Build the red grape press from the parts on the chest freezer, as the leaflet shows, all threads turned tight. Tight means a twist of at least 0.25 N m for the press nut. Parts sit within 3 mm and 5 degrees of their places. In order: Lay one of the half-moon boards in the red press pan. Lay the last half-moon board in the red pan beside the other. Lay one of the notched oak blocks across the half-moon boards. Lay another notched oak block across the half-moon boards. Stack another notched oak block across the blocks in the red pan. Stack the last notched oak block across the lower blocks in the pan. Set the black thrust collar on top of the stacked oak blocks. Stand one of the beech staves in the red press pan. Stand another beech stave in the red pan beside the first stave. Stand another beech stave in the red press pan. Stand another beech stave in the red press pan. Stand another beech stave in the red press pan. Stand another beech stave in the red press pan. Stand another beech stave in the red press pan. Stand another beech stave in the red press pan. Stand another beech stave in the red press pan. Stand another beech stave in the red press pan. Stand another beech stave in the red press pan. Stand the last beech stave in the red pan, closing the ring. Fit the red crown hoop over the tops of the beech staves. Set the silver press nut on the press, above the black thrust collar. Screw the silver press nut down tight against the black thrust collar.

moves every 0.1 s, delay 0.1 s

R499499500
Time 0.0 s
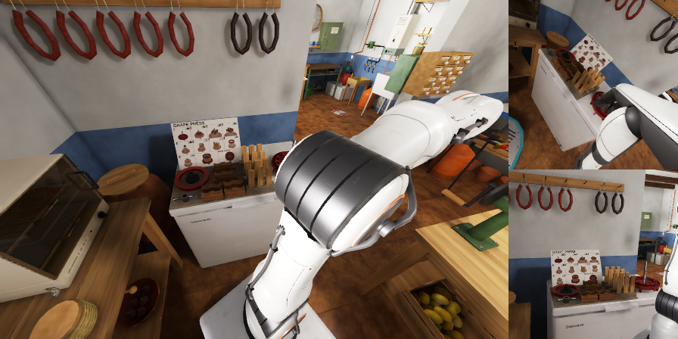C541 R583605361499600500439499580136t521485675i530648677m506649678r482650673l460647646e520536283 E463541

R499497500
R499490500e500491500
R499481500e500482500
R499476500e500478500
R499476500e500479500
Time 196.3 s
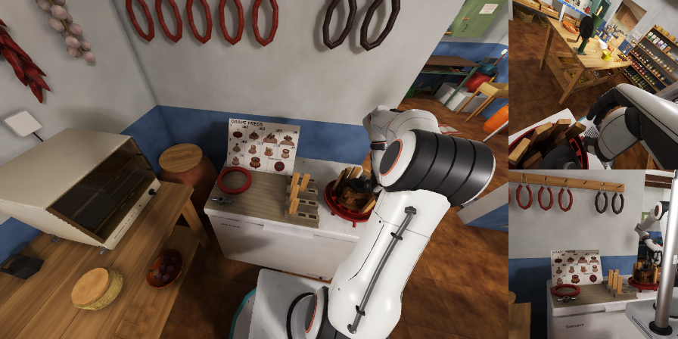C546 R622644354500600500527499404038t521537676i534596678m509596678r486558588l469556580e565549297 E512546

R440497500500510500500r500500503l500500502
R437504500500511501500r500500503l500500502
R438507500500511501500r500500503l501500502
R438507500500511501500t501500500r500500503
R437506500500511502500l501499502
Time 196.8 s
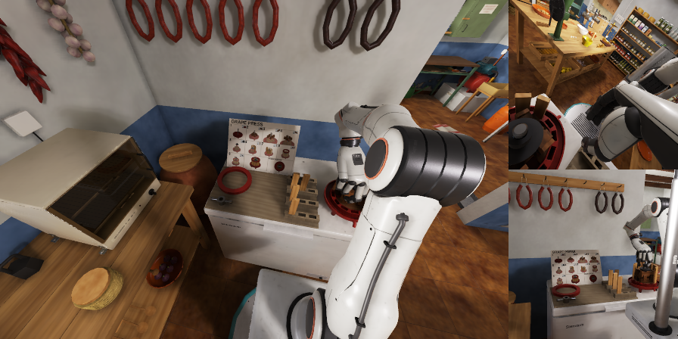C546 R591644354502600500508500400038t521536676i534596678m509596678r486558592l469556583e556545294 E512546

R436507500500511502500
R438507500500511502500
R439508500501511502500
R444510500501510502500
R452512499500509502500
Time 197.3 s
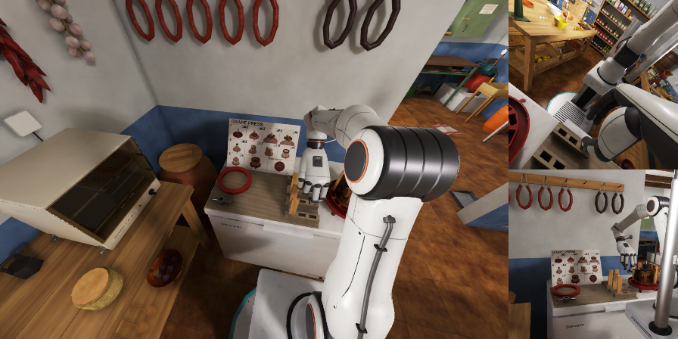C546 R557648355502600500487500401038t521536676i534596678m509596678r486558593l470555584e548544294 E512546

R468513499500506503500
R481513499501503503500
R493508498501502502500
R498503498
hold
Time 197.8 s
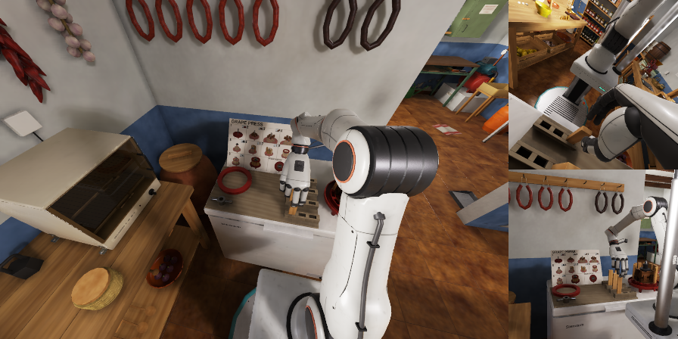C546 R545654355501600500479500402038t521536676i534596678m509596678r486558593l470555584e544545296 E512546

hold
R501506499500499501500t500502500i500497500m500497500
R501514498t500508500i500492500m500491500
R501518498500499501500t500511500i500488500m500488500
R501517498t500511500i500488500m500487500
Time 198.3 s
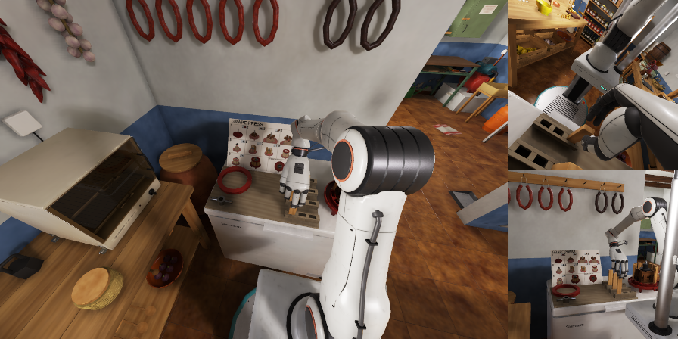C546 R545658355500600500480500402028t522541676i534591678m509590678r486558593l470555584e544546297 E512546

R501512499t500510500i500495500m500494500
R500507499t500503500i500495500m500496500
R500502499t500502499i499497499m500497499
Rt501512495i498491497m499491496r500500497l500500497
Rt502523491i497489495m499488494r500500496l501500496
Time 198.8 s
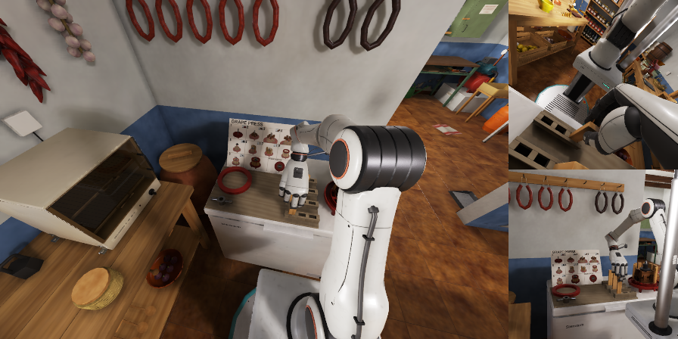C546 R545663355499600500480500402011t521548677i534581678m509581678r486558593l470555584e544548299 E512546

Rt502522492i498490496m499490495r500500496l501501496
Rt502523492i498490496m499489495r500500496l501501496
Rt503524492i498488496m499488495r500500496
Rr500501496l501501497
Rr500501496l500501497
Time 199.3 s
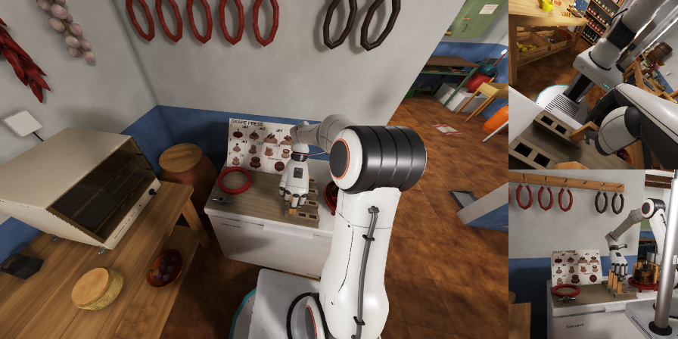C546 R545663355499600500480500402008t521550676i533580677m509580678r486557587l470557578e544548299 E512546

Rt502522492i498489496m500489495r500501496l500501497
Rt502521493i499490496m500490495r499501496l500501497
Rt502519494i499491497r499501497l500501497
Rm499491496r499501497
R501498499t501518494i498492497r500502498l500501499
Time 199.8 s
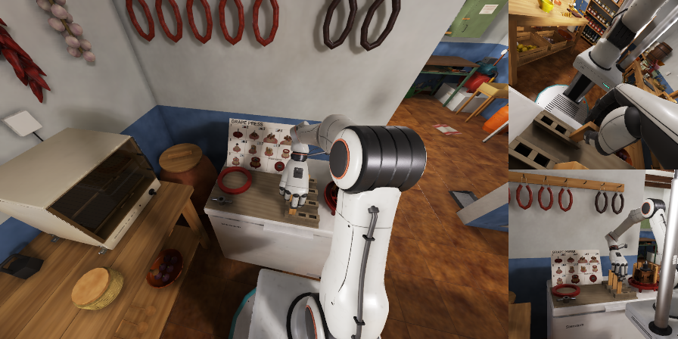C546 R545663355499600500480500402009t522550676i534580678m510580678r486559581l469559573e544548299 E512546

R501491499t501517494l500501499
R501481499m499492496r500502499
R502470498t501516495i499493498
R506464498
R519468498t502518494i498492497m499491496
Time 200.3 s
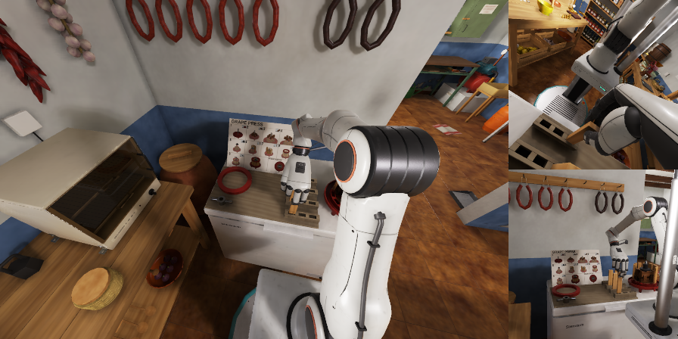C546 R545653355499600500481500402009t521550676i534580678m509580678r486561579l469560572e545546296 E512546

R535476498
R549486498
R558492497
R563495496
R562495496498500498500
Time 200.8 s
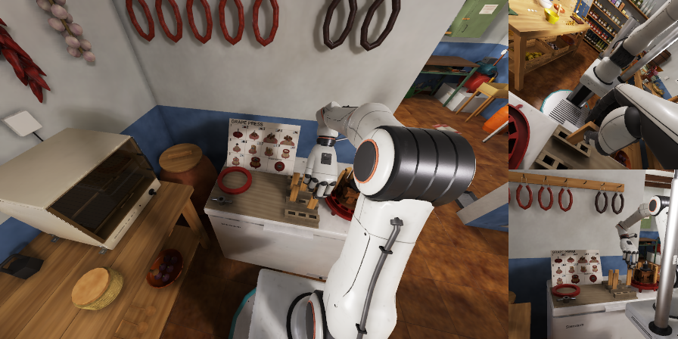C546 R568644354498600500480500402009t521550676i533580678m508580678r486561579l469560572e550544292 E512546

R563495497
R562495497
R561495496
R560496496499500498500
R554501497t501519494i499491497
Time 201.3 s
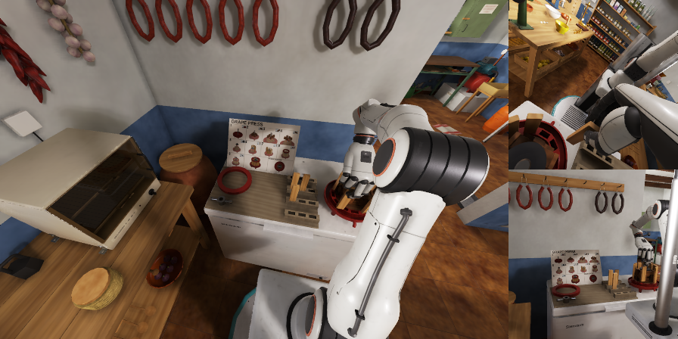C546 R601641353498600499480499402009t521550676i533580678m508580678r486561579l469560572e562548296 E512546

R544507498
R527513498
R512515498
R503510499
hold
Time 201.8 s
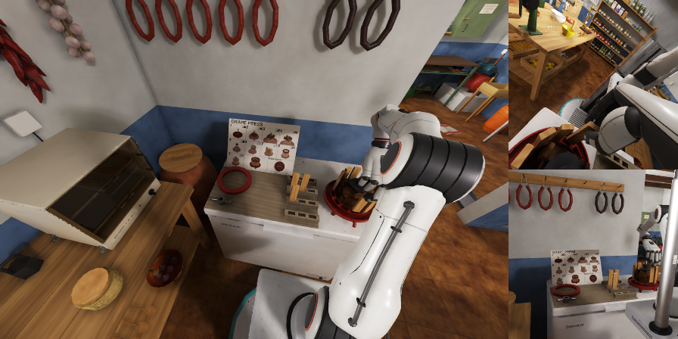C546 R617646352499600498480498402009t521550676i534580678m508580678r486561579l469560572e570553300 E512546

R500499499500500499500t501517494
hold
hold
R500501500
R500503500
R500504500
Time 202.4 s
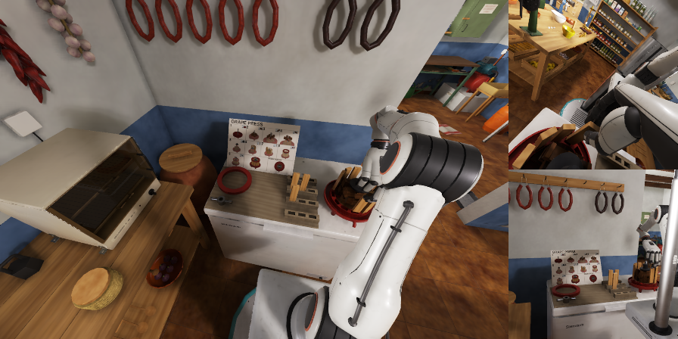C546 R617647353500600498480498402009t521550676i534580678m508580678r486561579l469560572e570554301 E512546

R500503499
R500502499
R499502499
R499502499
R500502499
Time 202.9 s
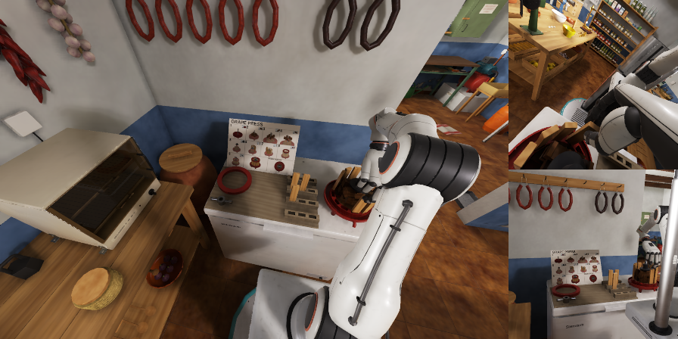C546 R617649353500600498480498402009t521550676i534580678m508580678r486561579l469560572e571554302 E512546

R500502499
R500502499
R500503499
R501504499500499501500
R501505499
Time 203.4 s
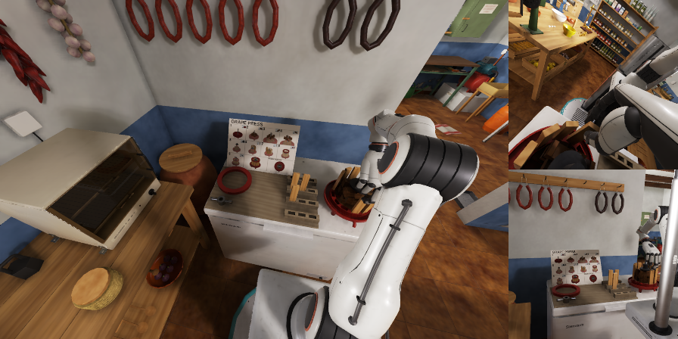C546 R617651353500600498480498402009t521550676i534580678m508580678r486561579l469560572e571555302 E512546

R501504499
R500504499
R500505499
R500505499500500501500
R500505499
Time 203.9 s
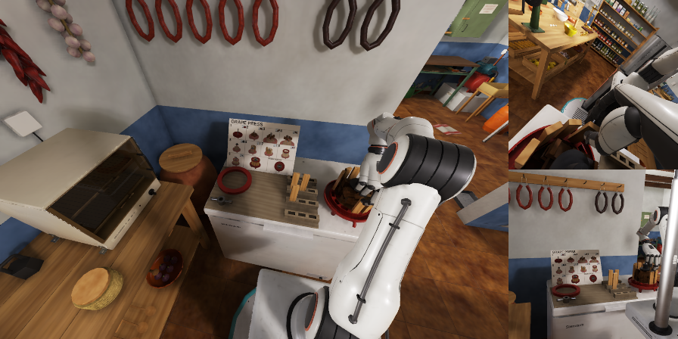C546 R618654353499600498481498402009t521550676i534580678m508580678r486561579l469560572e572556303 E512546

R500504499
R499504499
R500503499
Rt501518494
hold
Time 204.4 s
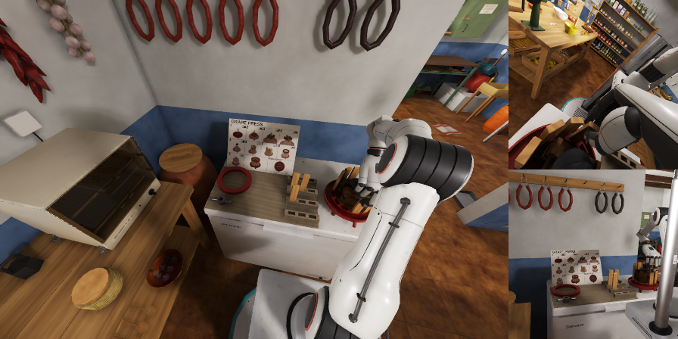C546 R618656353498600498481497402008t521550676i534580678m508580678r486561579l469560572e572557304 E512546

R500499499t501519494i498491497m500490496
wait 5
R499499499t501512496i499494498m499494497
Rt500502500i500499500m500499500
Rt500499500i500501500m500501500
Rt500499500i500502500m500502500
Rt500499500i500502500m500502500
R500498499t500498500i500503500m500502500
R499490499500499500500t500492500i500508500m500510500r500498503l501498503
